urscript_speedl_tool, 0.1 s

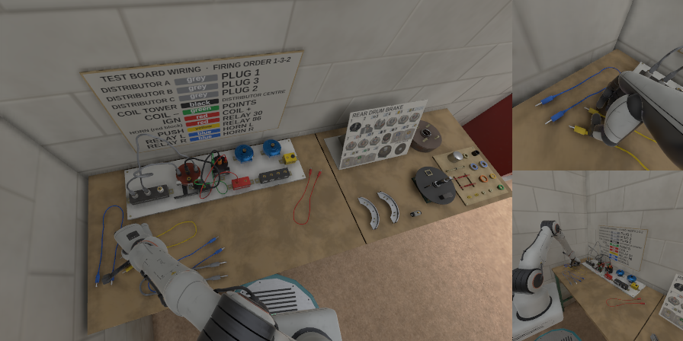R -381 985 101, -21 95 -25, -60 8 80, 6, tips 25 47 155, 25 86 157, 9 62 104, -14 57 94, -31 56 84. Base. Camera 989, 10 89 44, 99 -11 0

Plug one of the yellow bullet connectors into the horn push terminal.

speedl(in_tool([-0.004, 0.003, 0.016, 0.00, 0.00, 0.00]), a=5)
rq_move(244)
set_thumb([0.000, 0.000, 0.000])
set_index([0.000, 0.000, 0.000])
set_middle([0.001, -0.003, 0.012])
set_ring([0.000, 0.000, 0.000])
set_little([0.000, 0.000, 0.000])
set_base([0.000, 0.000, 0.00])
